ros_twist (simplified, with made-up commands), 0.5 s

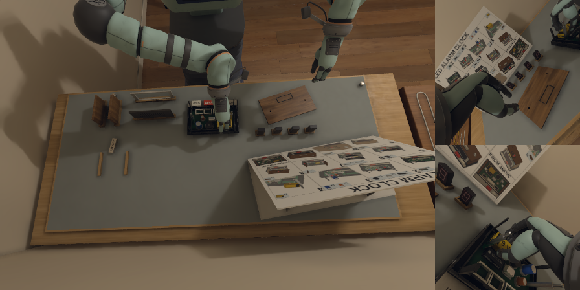R 563 49 43, 2 -1 -100, 100 -4 2, 20, tips 12 24 104, 18 56 105, 3 57 105. L 465 324 136, 0 -1 -100, -100 9 -1, 9, tips 13 -24 104, 13 -54 105, 5 -36 62. Base. Camera 813 46 682, -27 -3 -96, 5 100 -5

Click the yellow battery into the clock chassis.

right_twist: {linear: {x: 0.000, y: 0.000, z: 0.007}, angular: {x: 0.00, y: 0.00, z: 0.00}}
right_gripper: {position: 0.005}
right_thumb: {thumb_x: 0.000, thumb_y: 0.000, thumb_z: 0.000}
right_index: {index_x: 0.000, index_y: 0.000, index_z: 0.000}
right_middle: {middle_x: 0.000, middle_y: 0.000, middle_z: 0.000}
left_twist: {linear: {x: 0.000, y: 0.000, z: 0.000}, angular: {x: 0.00, y: 0.00, z: 0.00}}
left_gripper: {position: 0.009}
left_thumb: {thumb_x: 0.000, thumb_y: 0.000, thumb_z: 0.000}
left_index: {index_x: 0.000, index_y: 0.000, index_z: 0.000}
left_middle: {middle_x: 0.000, middle_y: 0.000, middle_z: 0.000}
cmd_vel: {linear: {x: 0.000, y: 0.000}, angular: {z: 0.000}}
